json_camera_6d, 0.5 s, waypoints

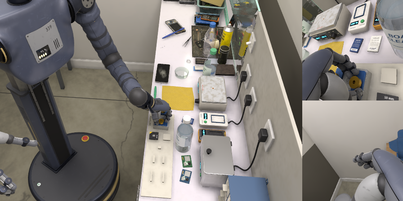R -293 144 676, 83 46 31, -13 71 -69, 96, tips 15 -12 123, 21 106 124, 4 106 125, -13 107 122, -28 104 102. L 46 90 1328, 0 68 73, -86 37 -35, 26, tips 15 -26 124, 24 -67 126, 6 -67 125, -10 -40 66, -22 -39 60. Base. Camera 1097, 1 -68 -74
{"right": {"position": [-0.293, 0.144, 0.676], "rotation": [0.543, -0.535, -0.648, -0.131, 0.708, -0.694], "gripper": 0.096, "thumb": [0.015, -0.012, 0.123], "index": [0.021, 0.106, 0.124], "middle": [0.004, 0.106, 0.125], "ring": [-0.013, 0.107, 0.122], "little": [-0.028, 0.104, 0.102]}, "left": {"position": [0.046, 0.090, 1.328], "rotation": [0.509, 0.628, -0.588, -0.861, 0.369, -0.350], "gripper": 0.026, "thumb": [0.015, -0.026, 0.124], "index": [0.024, -0.067, 0.126], "middle": [0.006, -0.067, 0.125], "ring": [-0.010, -0.040, 0.066], "little": [-0.022, -0.039, 0.060]}, "base": [0.000, 0.000, 0.000]}

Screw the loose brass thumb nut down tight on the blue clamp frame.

{"right": {"position": [-0.293, 0.144, 0.676], "rotation": [0.542, -0.535, -0.648, -0.130, 0.708, -0.694], "gripper": 0.096, "thumb": [0.015, -0.012, 0.123], "index": [0.021, 0.106, 0.124], "middle": [0.004, 0.106, 0.125], "ring": [-0.013, 0.107, 0.122], "little": [-0.028, 0.104, 0.102]}, "left": {"position": [0.044, 0.091, 1.327], "rotation": [0.710, 0.523, -0.472, -0.704, 0.518, -0.485], "gripper": 0.026, "thumb": [0.015, -0.026, 0.124], "index": [0.024, -0.067, 0.126], "middle": [0.006, -0.067, 0.125], "ring": [-0.010, -0.040, 0.065], "little": [-0.022, -0.039, 0.060]}, "base": [0.000, 0.000, 0.000]}
